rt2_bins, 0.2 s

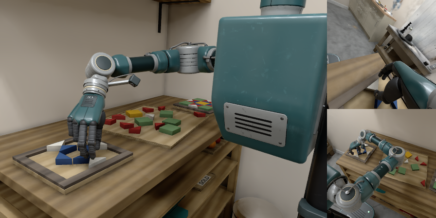R 400 174 62, -3 2 -100, -61 79 4, 38, tips 15 21 125, 23 74 125, 6 73 126, -10 41 65, -22 39 59. Base. Camera -108 495 330, 64 -73 -26, -74 -67 5

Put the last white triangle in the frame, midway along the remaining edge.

0 138 109 140 128 128 106 157 128 128 128 128 128 128 128 128 128 128 128 128 128 128 128 128 128 128
